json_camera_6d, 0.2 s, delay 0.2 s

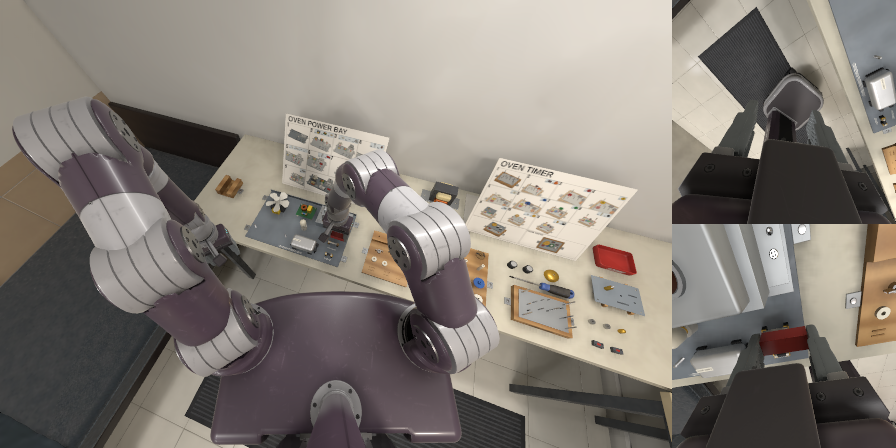R 8 42 928, 1 49 87, 94 30 -18, 53. L -338 93 753, 0 49 87, 88 -41 23, 62. Base. Camera 908, -1 -49 -87
{"right": {"position": [0.008, 0.042, 0.928], "rotation": [0.347, -0.819, 0.457, 0.938, 0.297, -0.179], "gripper": 0.053}, "left": {"position": [-0.338, 0.093, 0.753], "rotation": [-0.476, -0.767, 0.429, 0.879, -0.415, 0.234], "gripper": 0.062}, "base": [0.000, 0.000, 0.000]}

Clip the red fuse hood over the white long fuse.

{"right": {"position": [-0.011, 0.060, 0.952], "rotation": [0.329, -0.823, 0.462, 0.944, 0.286, -0.162], "gripper": 0.043}, "left": {"position": [-0.338, 0.093, 0.754], "rotation": [-0.476, -0.768, 0.429, 0.879, -0.414, 0.234], "gripper": 0.062}, "base": [0.000, 0.000, 0.000]}
